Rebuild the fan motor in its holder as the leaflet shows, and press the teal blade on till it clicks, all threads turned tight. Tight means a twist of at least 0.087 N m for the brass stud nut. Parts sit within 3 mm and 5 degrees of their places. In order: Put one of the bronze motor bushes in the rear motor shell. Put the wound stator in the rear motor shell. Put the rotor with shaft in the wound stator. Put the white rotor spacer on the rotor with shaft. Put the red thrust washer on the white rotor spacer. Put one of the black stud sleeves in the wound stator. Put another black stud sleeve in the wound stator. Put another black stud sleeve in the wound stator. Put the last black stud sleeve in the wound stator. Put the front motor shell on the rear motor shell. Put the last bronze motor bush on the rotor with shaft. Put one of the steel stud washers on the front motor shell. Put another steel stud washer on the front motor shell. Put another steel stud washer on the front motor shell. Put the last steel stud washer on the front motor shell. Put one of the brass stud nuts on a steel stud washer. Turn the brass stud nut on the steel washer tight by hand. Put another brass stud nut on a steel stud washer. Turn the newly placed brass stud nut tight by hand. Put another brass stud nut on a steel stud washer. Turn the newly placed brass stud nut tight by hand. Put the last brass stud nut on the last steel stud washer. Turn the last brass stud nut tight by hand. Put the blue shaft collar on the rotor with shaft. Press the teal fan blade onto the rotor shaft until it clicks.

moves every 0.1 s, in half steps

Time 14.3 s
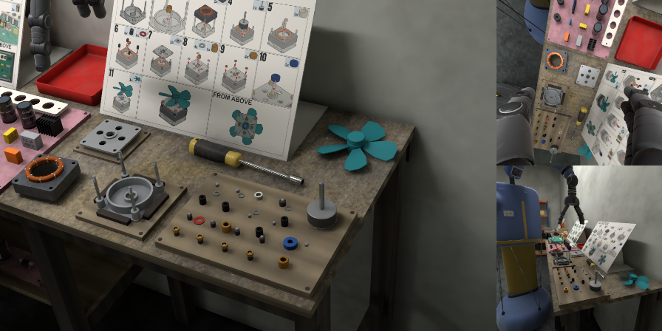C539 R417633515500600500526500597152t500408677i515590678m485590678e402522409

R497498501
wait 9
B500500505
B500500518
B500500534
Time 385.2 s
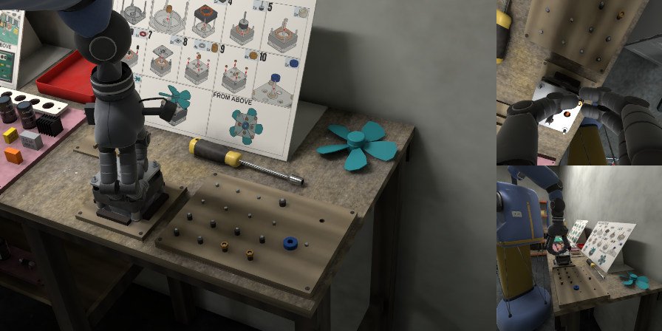C539 R444678466500600500483500401001t500487659i515508660m485513660e429541371

R496500495500580500500t500504496i500498498m500495497
R496498495501594498500t500507495i500497497m500494497e505522482
R495498497498596499500i500498498
R493498496498594499500t500507496i500498499m500493497
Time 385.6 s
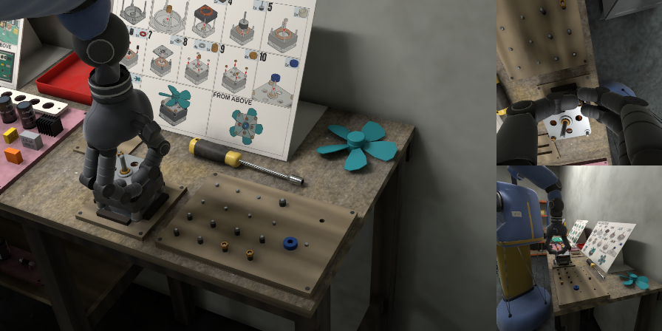C539 R444678465500600500424500435000t500488658i515506657m485513660e430545368

R492498498498594499500e506522485
R491498500498596499500t500506497e506518489
R490498501500596500500i500499500m500491496e506520489
R492498502500594500500t500506497e506522489
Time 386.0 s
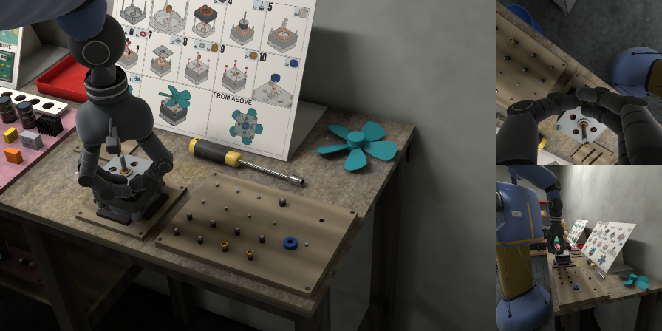C539 R443678464500600500400500492000t500489658i515505657m485514661e431549365

R491498504500594500500
R493498505498586499500
R494500506498572499500t500505497m500493497e506516497
Rt500502499m500497499
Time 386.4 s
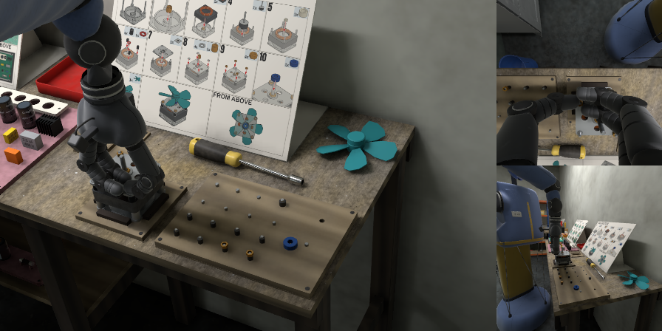C539 R441678464500600500417500555000t500489658i515505657m485514661e432552364

R500500504500496500500t500499500i500501500m500501500
R503500504500452500500t500497500i500503500m500502500
R504498502500420500500t500496500i500504500m500504500e496488503
R504496500500406500500t500496500i500507501m500502500
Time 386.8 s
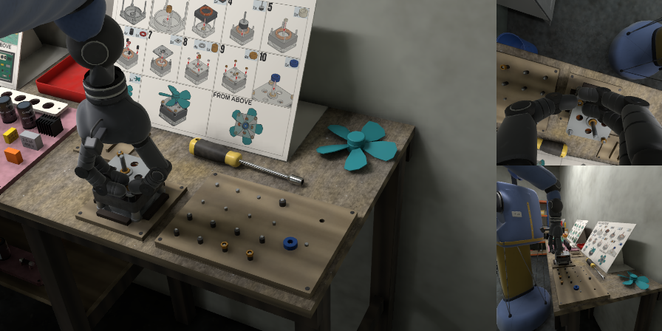C539 R442678464500600500402500518004t500486658i515508657m485516661e432551365

R504496500500404500500i500506502m500500499e495484502
R504498502502404501500i500505502
R503496504502406501500i500503502e494484506
R503498504500406500500i500502501
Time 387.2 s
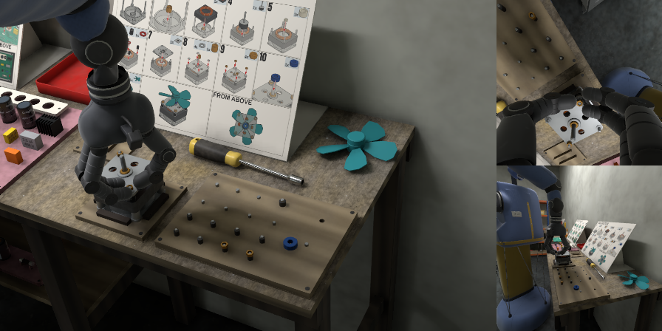C539 R443678465500600500414500449008t500484658i515514659m485516660e431547367

R502498505500404500500e495482513
R502498508500404500500
R502496508500408500500t500504500i500496500m500496500
R502496505500414500500t500505500m500495500e495484509
